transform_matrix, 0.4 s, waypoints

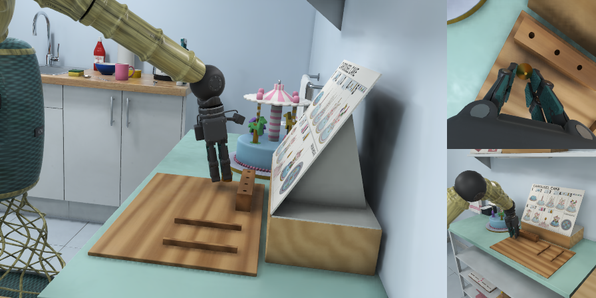R 806 -284 890, 21 3 -98, 19 -98 1, 27. Base. Camera 852 -1409 1244, -4 97 -25, 100 6 8
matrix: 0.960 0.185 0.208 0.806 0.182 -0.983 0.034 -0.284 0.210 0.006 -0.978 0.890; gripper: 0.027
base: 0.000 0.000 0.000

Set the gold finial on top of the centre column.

matrix: 0.971 0.115 0.208 0.830 0.113 -0.993 0.020 -0.187 0.209 0.004 -0.978 1.018; gripper: 0.000
